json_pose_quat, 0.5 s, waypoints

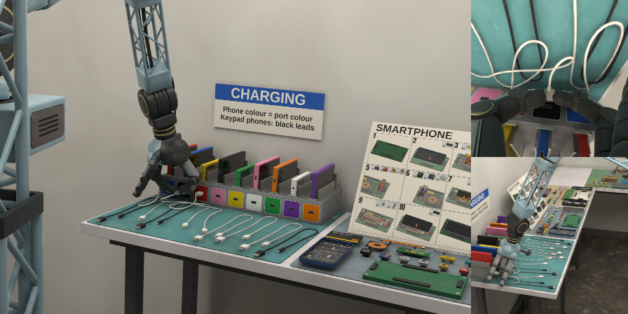R 802 -202 31, 28 -17 -95, 32 95 -7, 8, tips 0 -17 158, 30 116 165, 0 15 161, -30 126 155. Camera -938 -542 495, 97 10 -20, 12 -99 5
{"arm": {"position": [0.802, -0.202, 0.031], "rotation": [0.153, 0.152, 0.974, -0.062], "gripper": 0.008, "thumb": [0.000, -0.017, 0.158], "index": [0.030, 0.116, 0.165], "middle": [0.000, 0.015, 0.161], "ring": [-0.030, 0.126, 0.155]}}

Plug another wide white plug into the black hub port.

{"arm": {"position": [0.804, -0.203, 0.033], "rotation": [0.155, 0.151, 0.974, -0.065], "gripper": 0.000, "thumb": [0.000, 0.003, 0.145], "index": [0.030, 0.118, 0.163], "middle": [0.000, -0.018, 0.136]}}
